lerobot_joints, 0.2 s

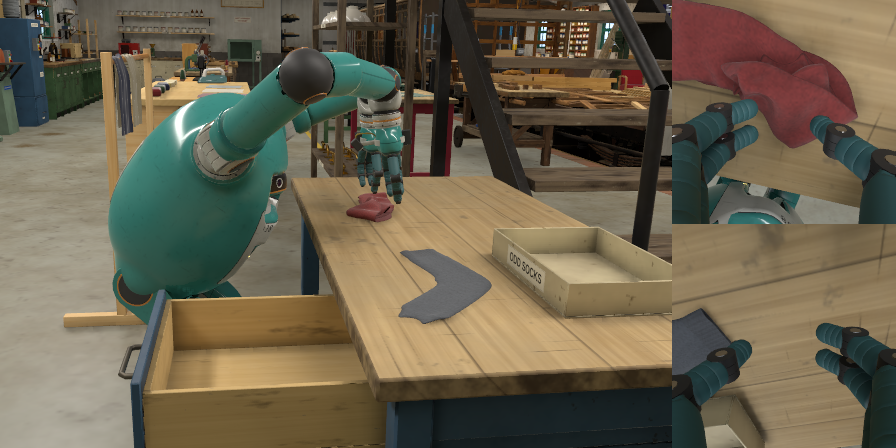R joints 153 78 -100 124 -70 77 157, 448 -155 929, 16 4 -99, -11 99 3, 51, tips 0 -35 145, 12 33 146, -12 33 146. L joints 136 55 -77 122 -68 94 29, 378 70 902, 0 12 -99, 38 -92 -11, 41, tips 0 30 145, 12 -28 147, -12 -28 146. Torso joints 321. Base. Camera 484 -1645 1240, -11 96 -25, 99 12 2
{"right_j1.pos": 153.2, "right_j2.pos": 78.0, "right_j3.pos": -100.5, "right_j4.pos": 123.9, "right_j5.pos": -70.3, "right_j6.pos": 77.2, "right_j7.pos": 157.3, "right_grip.pos": 40, "right_thumb_x.pos": 0.0, "right_thumb_y.pos": -34.5, "right_thumb_z.pos": 145.5, "right_index_x.pos": 11.5, "right_index_y.pos": 32.9, "right_index_z.pos": 146.4, "right_middle_x.pos": -11.5, "right_middle_y.pos": 33.3, "right_middle_z.pos": 146.3, "left_j1.pos": 136.0, "left_j2.pos": 55.2, "left_j3.pos": -77.2, "left_j4.pos": 121.9, "left_j5.pos": -68.3, "left_j6.pos": 93.8, "left_j7.pos": 29.0, "left_grip.pos": 32, "left_thumb_x.pos": 0.0, "left_thumb_y.pos": 29.6, "left_thumb_z.pos": 145.3, "left_index_x.pos": 11.5, "left_index_y.pos": -28.4, "left_index_z.pos": 146.6, "left_middle_x.pos": -11.5, "left_middle_y.pos": -28.4, "left_middle_z.pos": 146.4, "t1.pos": 321.4, "forward.pos": 0.0, "left.pos": 0.0, "turn_left.pos": 0.0}

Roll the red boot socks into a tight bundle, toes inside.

{"right_j1.pos": 153.2, "right_j2.pos": 78.0, "right_j3.pos": -100.5, "right_j4.pos": 123.9, "right_j5.pos": -70.3, "right_j6.pos": 77.2, "right_j7.pos": 157.3, "right_grip.pos": 40, "right_thumb_x.pos": 0.0, "right_thumb_y.pos": -34.2, "right_thumb_z.pos": 145.4, "right_index_x.pos": 11.5, "right_index_y.pos": 32.5, "right_index_z.pos": 146.5, "right_middle_x.pos": -11.5, "right_middle_y.pos": 33.4, "right_middle_z.pos": 146.2, "left_j1.pos": 135.5, "left_j2.pos": 53.4, "left_j3.pos": -76.3, "left_j4.pos": 121.7, "left_j5.pos": -69.1, "left_j6.pos": 95.2, "left_j7.pos": 21.6, "left_grip.pos": 32, "left_thumb_x.pos": 0.0, "left_thumb_y.pos": 30.3, "left_thumb_z.pos": 145.9, "left_index_x.pos": 11.5, "left_index_y.pos": -28.7, "left_index_z.pos": 146.3, "left_middle_x.pos": -11.5, "left_middle_y.pos": -28.2, "left_middle_z.pos": 146.2, "t1.pos": 321.3, "forward.pos": -0.1, "left.pos": 0.1, "turn_left.pos": 0.0}
